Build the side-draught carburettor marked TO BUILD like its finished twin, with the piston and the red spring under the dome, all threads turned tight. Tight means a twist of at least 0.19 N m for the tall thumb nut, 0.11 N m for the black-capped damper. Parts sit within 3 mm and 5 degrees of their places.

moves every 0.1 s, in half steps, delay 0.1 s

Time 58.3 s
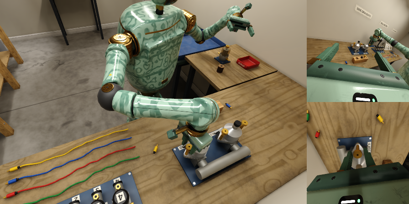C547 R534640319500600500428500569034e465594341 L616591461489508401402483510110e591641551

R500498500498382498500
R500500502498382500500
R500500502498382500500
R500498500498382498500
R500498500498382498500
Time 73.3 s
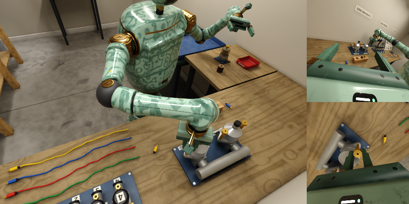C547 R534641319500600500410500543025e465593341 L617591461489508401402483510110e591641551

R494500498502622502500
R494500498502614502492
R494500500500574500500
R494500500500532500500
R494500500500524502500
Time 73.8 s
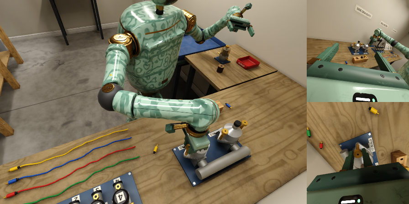C547 R534641319501600500476500597025e465596341 L617591461489508401402483510110e591641551

R494500500500532502500
R494500500502524500500
hold
hold
R494500500500514502500
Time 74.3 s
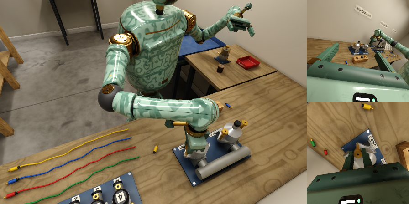C547 R534641319501600500493500600025e465597341 L617591461489508401402483510110e591641551

R494500500500528502500e504510500
R494500500500528502500
R494500500502520502500
R496500500502512500500
hold
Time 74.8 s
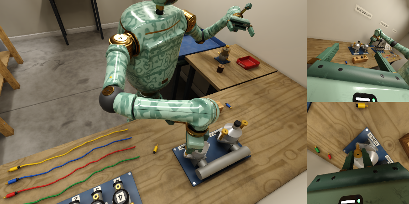C547 R534641319500600500512500599025e465598341 L617591461489508401402483510110e591641551

hold
R494500500500500502500
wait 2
R496500500500514500500
R496500500500528500500
R496500498500528502500
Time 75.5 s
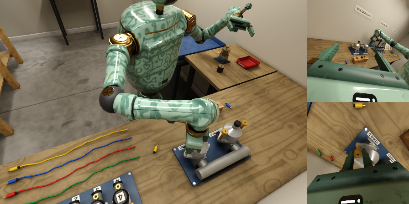C547 R534641319501600500522500597025e465599341 L617591461489508401402483510110e591641551

R496500498500522502500
R496500498500514500500
hold
hold
R498500500500500500500
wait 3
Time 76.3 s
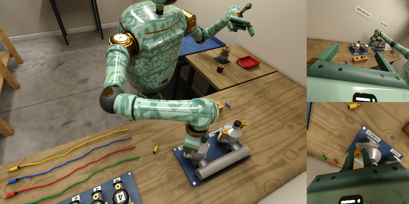C547 R534641319500600500532500595025e465599341 L617591461489508401402483510110e591641551

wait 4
R500500500500500500513
R498498500
R496498498
R498498500500502500500
hold
R500488500
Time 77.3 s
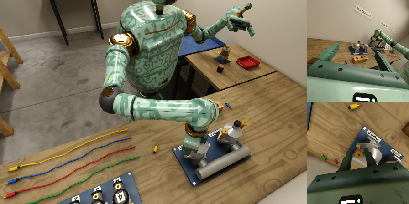C547 R534641319500600500533500594038e465599341 L616591461489508401402483510110e591641551

R498468500
R504456512500492500500
R510456530500480502500
R521468550500454500500
R529484566500422500504
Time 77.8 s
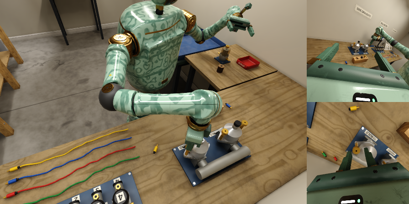C547 R535632323500600500522500597038e467594341 L616591461489508401402483510110e591641551

R531498572500402500500
R529506570500394500500
R529510568500392498500
R527512566500390498500
R527512566500390500500
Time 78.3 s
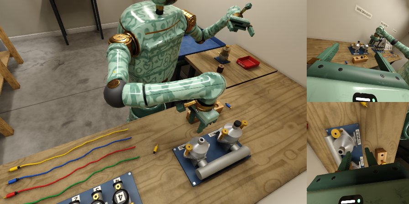C547 R543633341500600500435500576042e472591342 L617591461489508401402483510110e591641551

R527512566500392500503
R529512566500392498500
R529514566500390498500
R527514566500390498500
R527512566500392498500
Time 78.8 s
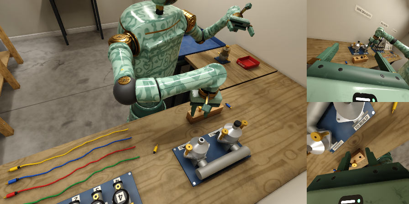C547 R551637359500600500401500484045e481589344 L616591461489508401402483510110e591641551

R529512568500392498500
R529514570500394498500
R527516566500414498500
R525518558500442498500
R517520540500470500500
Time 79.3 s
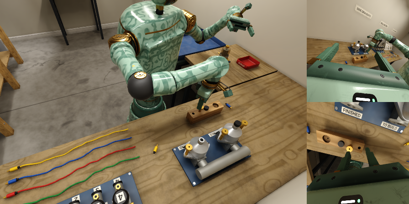C547 R559641376500600500451500413045e493587348 L617591461489508401402483510110e591641551

R508518524500488500500
R504512510
hold
R500500500
hold
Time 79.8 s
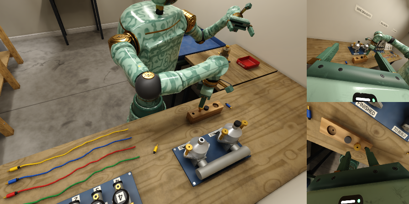C547 R561644381500600500459500409045e495589349 L617591461489508401402483510110e591641551

hold
R502514500
R504528500502498500500
R504536500
R502534500
R500528500
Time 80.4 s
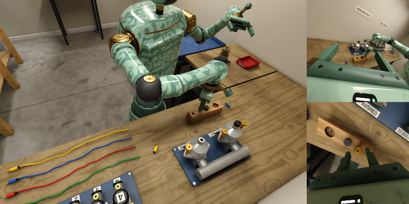C547 R562651381500600501460501408045e496593349 L617591461489508401402483510110e591641551

R500520500
R500510500
hold
hold
R498498502500500498460
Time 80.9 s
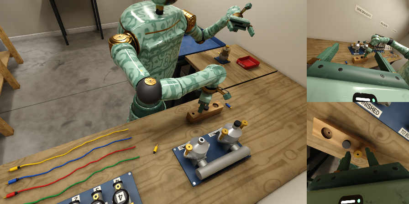C547 R562654381500600501460500408045e496595349 L617591461489508401402483510110e591641551

R498498500500500498460
R498498500500500500470
hold
hold
hold
hold
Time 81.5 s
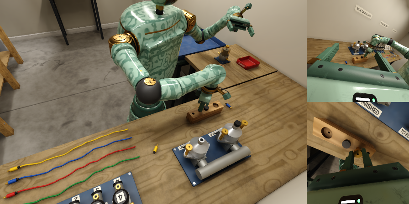C547 R561654381500600501460501408025e495595349 L617591461489508401402483510110e591641551

hold
R500480500
R500460500500498500500
R500446498500486500500
R498446492498470500500
R498452472498444500500
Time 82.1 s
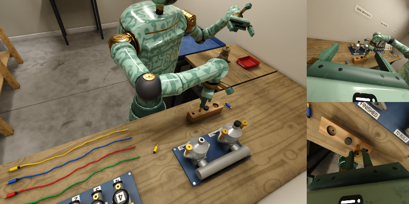C547 R562644380500600500470500404025e495588349 L617591461489508401402483510110e591641551

R495462452500420498500
R495472440500404498500
R495480434498394498500
R495484434498392498500
R495486432498392498500
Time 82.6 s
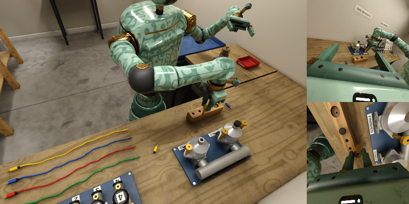C547 R560637364500600500554500416025e489579348 L617591461489508401402483510110e591641551

R495488432498392498500
R495488432498390498500
R495488432498390498500
R495488432498392498500
R495488430498394498500
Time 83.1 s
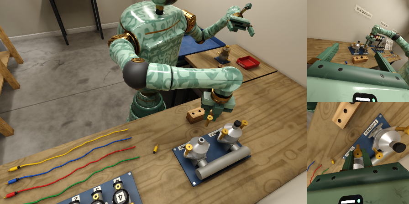C547 R559634346500600500600500500025e486575348 L617591461489508401402483510110e591641551

R495490430498398498500
R495494436498424498500
R495502446498454500500
R497510466498478500500
R498514486
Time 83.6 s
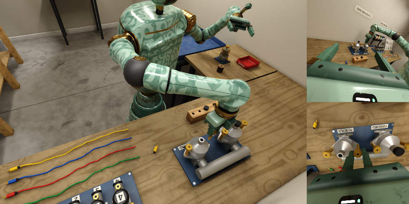C547 R558634331500600500583500556025e487575348 L617591461489508401402483510110e591641551

R500510496
hold
hold
hold
R498498502
hold
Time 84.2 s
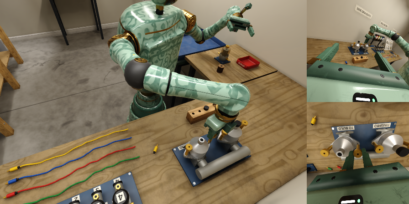C547 R558635330500600500583500556025e487576348 L617591461489508401402483510110e591641551

hold
hold
R500504500500498500500
R500510498
R498514498
R498512500
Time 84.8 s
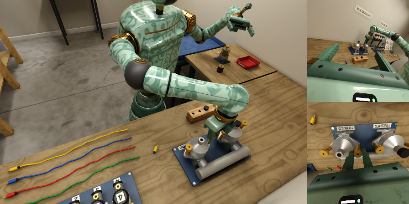C547 R558637330500600500582500557025e488577348 L617591461489508401402483510110e591641551

hold
hold
hold
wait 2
R500504500500506500500
R500508502500518500500
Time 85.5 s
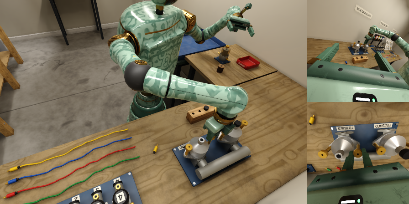C547 R558639330500600500583500555025e488577348 L617591461489508401402483510110e591641551

R500508502500534500500
R500506502502552500500
R498504500502582500500
R498504500502608502500
R498504500504618502500
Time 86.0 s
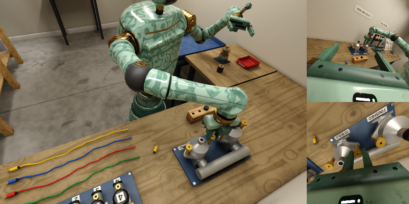C547 R559640330500600499600500498025e488579347 L617591461489508401402483510110e591641551

R498504500504622502500
R498504498502622502500
R496504498502622502500
R496504498502620502500e494516496
R496504498502622502500
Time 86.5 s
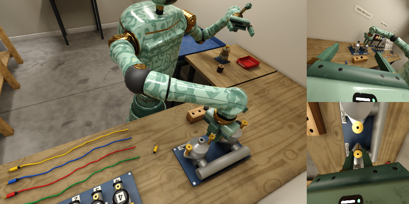C547 R559640330500600500542499409025e487581347 L617591461489508401402483510110e591641551

R496504498502622502500
R496504498504622502500
R496504498504622502500
R496504498504622502500
R496504498504622502500
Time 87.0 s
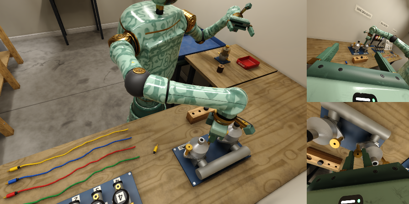C547 R559640330500600500437500422025e487584346 L617591461489508401402483510110e591641551

R496504498504622502500
R496504498502622502500
R496504498502622502500
R496504498502622502500e498524498
R496504498502622502500
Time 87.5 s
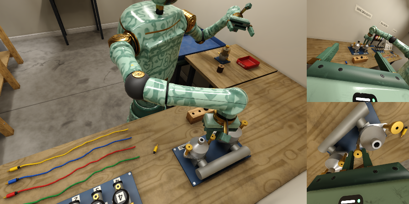C547 R559640330500600500403500523025e487588346 L617591461489508401402483510110e591641551

R496504498502622502500
R496504498502622502500
R496504498502622502500
R496504498504622502500
R496504498504622502500
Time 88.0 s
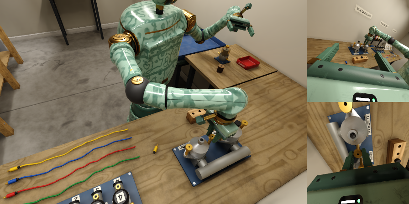C547 R559640330500600500477500597025e487592346 L617591461489508401402483510110e590641551

R496504498502614502510
R496502498502572502500
R498498500502516500500
R500494502500452500500
R500496502498406498500
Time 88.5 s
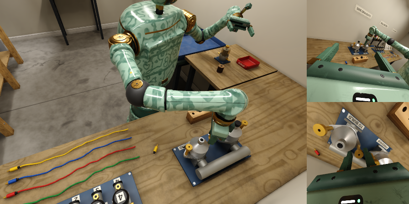C547 R558640330500600500516500599035e487593346 L616591461488508401402483510110e590641551

R500498500498384498500
R498500500498382500500
R498500500498380500500
R500498502500380498500
R500498502500380498500
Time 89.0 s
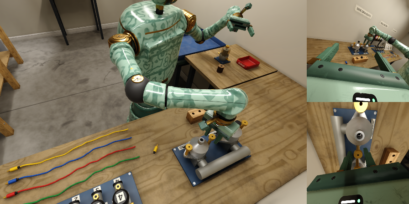C547 R558640330500600500420500560035e487589346 L617591461489508401402483510110e590641551

R500498500498380498500
R500500500498382498500
R500500502498382498500
R500498500498382498500
R498498500498380498500
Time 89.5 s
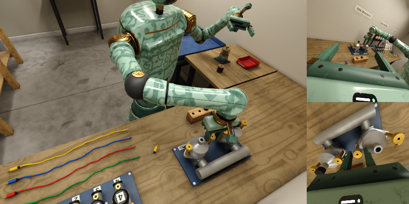C547 R558640330500600500410500455035e487585346 L617591461489508401402483510110e590641551

R498498500498380498500
R498500502498382500500
R500500502498380498500
R500498502498380498500
R500500500498380498500
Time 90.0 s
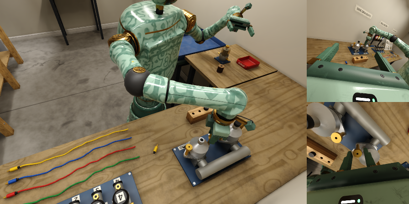C547 R558640330500600500500500400035e487582346 L617591461489508401402483510110e590641551

R500498500498382498500
R500498500498382498500
R500500500498380500500
R498500502498380500500
R500498500498380498500
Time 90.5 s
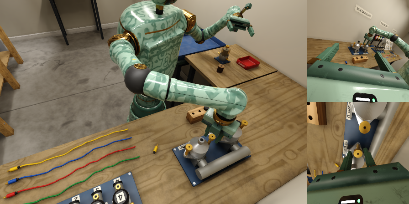C547 R558640330500600499589500455035e488580347 L617591461489508401402483510110e590641551

R498498500500380498500
R498500500500390500488
R500500500500432500500
R500498500500486500500
R498498500500548500500
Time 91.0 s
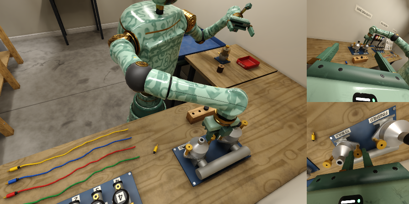C547 R559640330500600500597500526026e488578347 L617591461489508401402483510110e590641551

R498498500500596502500
R496498500500618502500
R496498500502622502500
R496498500502622502500
R496498500502622502500
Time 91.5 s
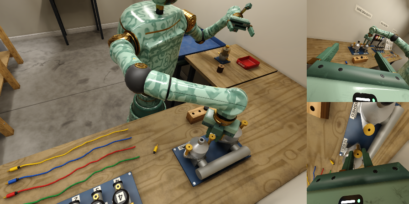C547 R559640330500600500574500432026e488580347 L617591461489508401402483510110e590641551

R496498500502622502500e498516496
R496500500502622502500
R498500500502620502500
R500500500500620502500
R500500498502620502500
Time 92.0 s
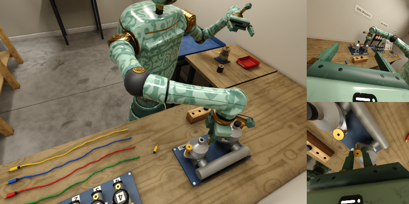C547 R558640330500600500471500404025e487583346 L616591461489508401402483510110e590641551

R500500498502622502500
R500500496502622500500
R498500496500620500500
R498500496500620502500
R498500494502622502500
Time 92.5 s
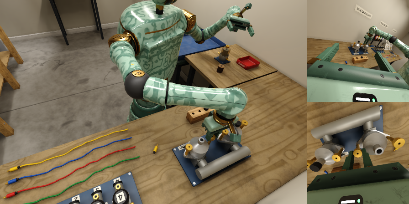C547 R559640331500600500401500484025e487586346 L617591461489508401402483510110e590641551

R498500494502622502500
R496500494500622502500
R496500496500620502500
R496500496500620500500
R496500496500622502500e496522500
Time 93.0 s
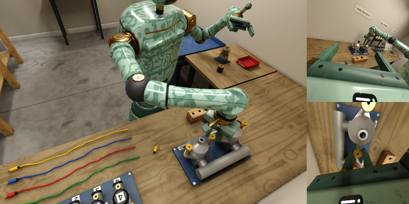C547 R559640330500600500442500582025e487590346 L617591461489508401402483510110e590641551

R494500496502622502500
R496500496502622502500
R496500496502612502500
R496500496500570502500
R496500496500526500500
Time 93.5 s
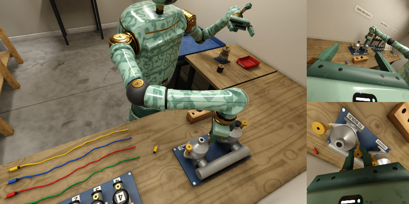C547 R559640330500600500535500594025e488594346 L617591461489508401402483510110e590641551

hold
R496500496500500500500
R498500500500500500500
hold
hold
hold
R498500500500500500500
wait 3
R498500500500490500509
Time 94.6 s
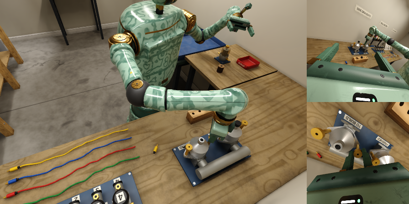C547 R559640330500600500537500593025e488595346 L617591461489508401402483510110e590641551

R498500498498450500500
R498498498498408500500
R498498498498386500500
R498498500498382500500
R498500502498380498500
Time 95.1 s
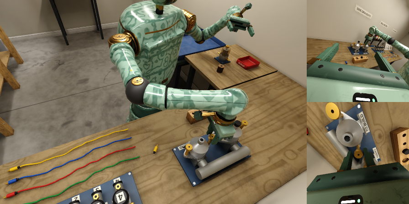C547 R558640330500600500461500592034e487591346 L617591461489508401402483510110e590641551

R500500502500382498500
R500498500500382498500
R500498500498382498500
R500498500498382498500
R498500502498382500500
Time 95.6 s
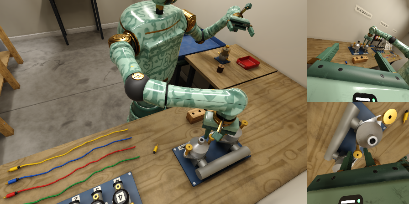C547 R558640330500600500400500507034e487587346 L617591461489508401402483510110e590641551

R500498502498382498500
R500500502498382498500
R500498500498382498500
R498498500498382498500
R500498500498382498500
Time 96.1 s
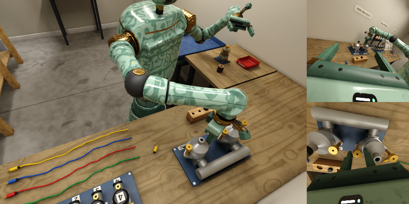C547 R558640330500600500448500414034e487584346 L617591461489508401402483510110e590641551

R500500502498382498500
R500500500498382498500
R498498500498382500500
R500498500498382500500
R500500502500382498500
